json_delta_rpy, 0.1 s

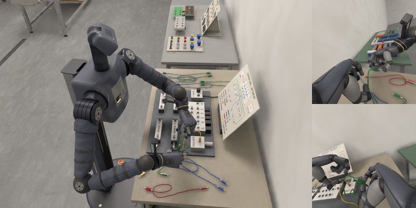R 476 -141 205, 4 88 -48, 100 -4 -1, 2, tips 18 34 106, 19 57 108, 7 45 62, -10 43 55, -22 42 51. L 479 -78 236, -7 -40 -91, -75 63 -21, 16, tips 17 -24 106, 18 -66 107, 6 -44 73, -10 -40 65, -21 -39 59. Base. Camera 649 -961 1250, -24 71 -66, 96 29 -4

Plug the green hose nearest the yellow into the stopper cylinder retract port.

{"right": {"position": {"x": 1.9, "y": 9.7, "z": -1.5}, "rotation": {"roll": 2.0, "pitch": -0.1, "yaw": -0.7}, "grip": 0.00}, "left": {"position": {"x": 2.6, "y": -1.2, "z": 1.9}, "rotation": {"roll": -1.0, "pitch": 0.1, "yaw": 2.0}, "grip": 0.13}}
